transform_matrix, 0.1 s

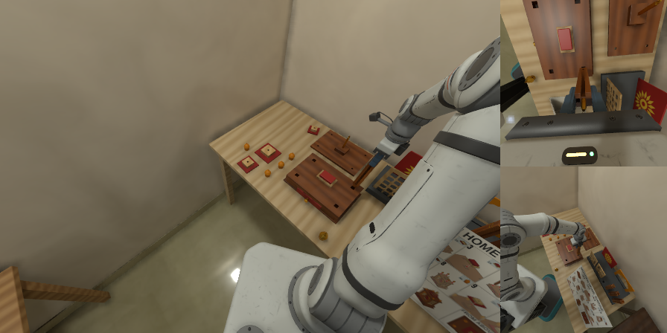R 537 -157 258, 0 0 -100, 84 -54 0, 26. Base. Camera -5 170 819, 57 15 -81, 26 -97 0
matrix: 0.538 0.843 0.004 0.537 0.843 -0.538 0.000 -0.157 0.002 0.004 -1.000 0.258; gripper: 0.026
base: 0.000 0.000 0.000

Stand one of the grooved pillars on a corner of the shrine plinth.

matrix: 0.538 0.843 0.007 0.537 0.843 -0.538 0.002 -0.156 0.005 0.005 -1.000 0.253; gripper: 0.000
